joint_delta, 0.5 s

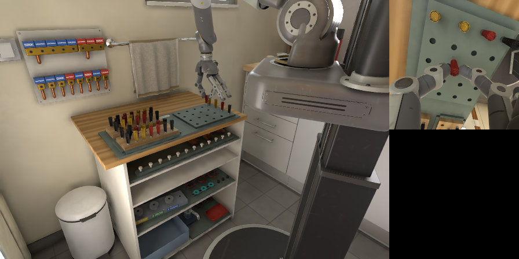R joints 17 60 -39 93 32 55 103, 466 -411 111, -5 1 -100, -97 24 5, 12, tips 0 -18 176, 30 115 165, 0 17 178, -30 117 163. Torso joints 870. Base. Camera 63 660 485, 36 -82 -45, -91 -40 1

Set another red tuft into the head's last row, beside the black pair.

R363467488573528481636488t500503499i500496503m500494498r500494504 B500500500
